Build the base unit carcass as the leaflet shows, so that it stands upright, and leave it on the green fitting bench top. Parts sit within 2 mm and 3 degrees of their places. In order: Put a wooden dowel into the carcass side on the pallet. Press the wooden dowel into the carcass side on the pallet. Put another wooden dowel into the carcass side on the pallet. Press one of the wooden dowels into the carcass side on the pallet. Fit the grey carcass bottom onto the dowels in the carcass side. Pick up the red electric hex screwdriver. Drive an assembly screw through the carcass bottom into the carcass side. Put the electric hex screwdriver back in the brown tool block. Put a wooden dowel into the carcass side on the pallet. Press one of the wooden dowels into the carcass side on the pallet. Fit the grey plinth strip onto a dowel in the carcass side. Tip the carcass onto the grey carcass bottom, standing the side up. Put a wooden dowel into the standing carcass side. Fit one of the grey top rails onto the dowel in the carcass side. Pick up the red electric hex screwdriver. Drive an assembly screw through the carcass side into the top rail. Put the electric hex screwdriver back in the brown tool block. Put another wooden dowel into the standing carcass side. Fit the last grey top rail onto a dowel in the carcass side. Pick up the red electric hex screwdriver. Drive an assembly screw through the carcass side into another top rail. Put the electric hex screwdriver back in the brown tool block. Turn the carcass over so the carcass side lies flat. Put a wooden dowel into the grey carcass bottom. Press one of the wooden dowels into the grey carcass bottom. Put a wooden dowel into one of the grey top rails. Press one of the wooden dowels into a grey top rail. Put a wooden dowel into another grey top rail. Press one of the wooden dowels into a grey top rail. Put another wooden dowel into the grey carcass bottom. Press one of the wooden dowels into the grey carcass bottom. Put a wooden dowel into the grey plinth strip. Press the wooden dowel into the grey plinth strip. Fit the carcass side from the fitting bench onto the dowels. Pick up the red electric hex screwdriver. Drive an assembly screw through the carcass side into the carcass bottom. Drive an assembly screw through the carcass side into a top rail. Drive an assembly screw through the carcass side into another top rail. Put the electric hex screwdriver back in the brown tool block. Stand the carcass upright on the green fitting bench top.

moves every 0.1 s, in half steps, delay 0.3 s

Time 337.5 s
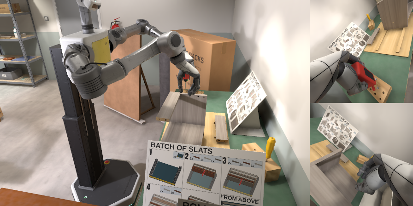C527 R530594475483598504598517495020t515532635i525569636m507568635r489569632e437563433 L555632651499600501433499574035t514475634i530425636m509422635r489434630e470557718

L496500499t501450476
L498500499t501450476r500499500
Lt502450476r500502499
L496496499t502450476r500503499
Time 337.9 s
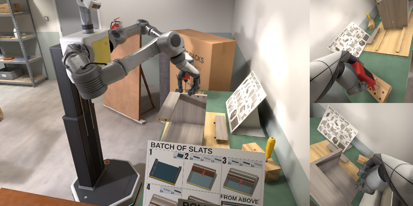C527 R530594475483598504598517495020t515532635i525569636m507568635r489569632e437563433 L555633651499600501433499574035t514474634i529424636m509422635r489432631e470557718

Lt502450476
L496492499t502450476
L498490499t502450476r500498501
L498486499t503450476r500497501
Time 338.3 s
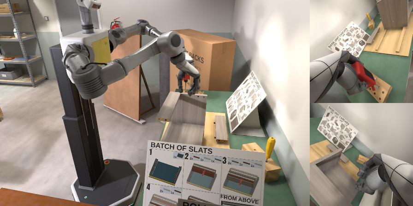C527 R530594475483598504598517495020t515532635i525569636m507568635r489569632e437563433 L555634651499600501433499574035t514474634i529424636m509422635r489434630e470557718

L496484499t503450476i493530489
L496482499t503450476
L496480499t503450476i495531488r500502499
L496478499t503450476i497533487
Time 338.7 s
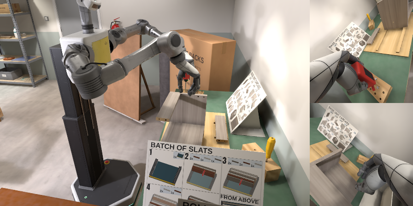C527 R530594475483598504598517495020t515532635i525569636m507568635r489569632e437563433 L555632651499600501433499574035t515474634i528424636m509422635r489432631e470556718

L498480499t503450476i496532488r500503499
L498486499t503450476i493530488
L496492499t503450476i494531488
Lt503450476i496532488r500498501
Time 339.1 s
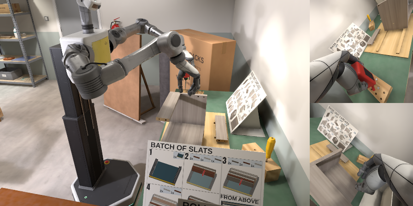C527 R530594475483598504598517495020t515532635i525569636m507568635r489569632e437563433 L555628651499600501433499574035t515474634i528424636m509422635r489434630e469555718

Lt503450476r500497501
Lt503450476
L500498500t503450476
L503502503t503450476r500501500
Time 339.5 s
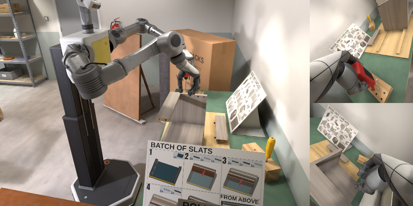C527 R530594475483598504598517495020t515532635i525569636m507568635r489569632e437563433 L555628651499600501433499574035t515474634i525424636m508422635r489433631e469555718

L505504504t503450476r500502499
L503506503t503450476
L501506503t503450476r500499500
L499504502t503450476r500501500
Lt503450476
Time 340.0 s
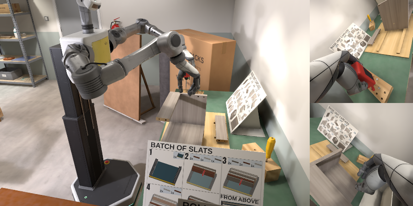C527 R530594475483598504598517495020t515532635i525569636m507568635r489569632e437563433 L556629651499600501433499574035t515474634i525424636m508422635r489433630e470556718

L496496499t504450476
Lt504450476r500499500
Lt504450476r500497501
Lt504450476r500498501
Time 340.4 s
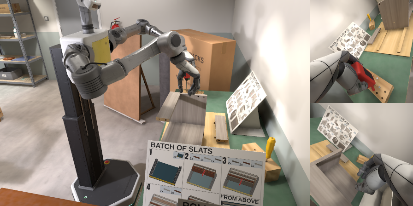C527 R530594475483598504598517495020t515532635i525569636m507568635r489569632e437563433 L557631652499600501433499574035t515474634i525424636m508422635r489433630e470556718

Lt504450477r500501500
L496496499t504450477
Lt504450476r500499500
Lt504450476
Lt504450476
Lt504450476m498520492r500502499
L497498497t504450476r500503499
Lt504450476r500503499
L496500499t504450476r500501500
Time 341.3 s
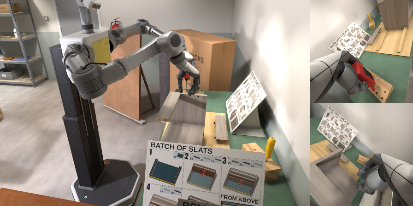C527 R530594475483598504598517495020t515532635i525569636m507568635r489569632e437563433 L557631652499600501433499574035t515474634i525424636m507422635r489432631e470556718

L498500499t504450476r500499500
L498500499t504450476
L496502499t504450476
L496504500t504450476r500502500
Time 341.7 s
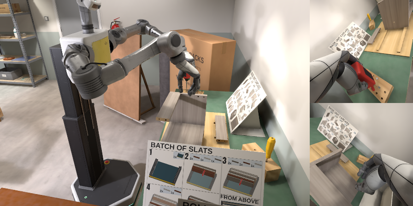C527 R530594475483598504598517495020t515532635i525569636m507568635r489569632e437563433 L557632652499600501433499574035t514474634i525424636m506423635r489434630e470557718

L496506500t503450476r500503500
L497508501t503450476r500501500
L497510501t503450476r500495501
Lt503450476
